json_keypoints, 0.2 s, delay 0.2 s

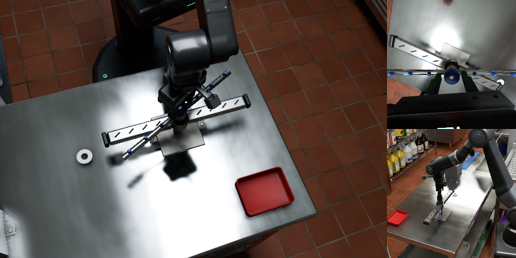R 532 -206 147, 0 0 -100, 30 -95 0, 50. Camera 894 -469 985, -32 28 -90, 52 85 8
{"arm": {"points": [532.3, -206.4, 266.7, 521.2, -172.9, 146.8, 542.3, -239.3, 146.6]}}

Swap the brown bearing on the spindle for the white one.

{"arm": {"points": [531.6, -206.8, 266.8, 526.9, -192.4, 146.8, 535.9, -220.7, 146.7]}}
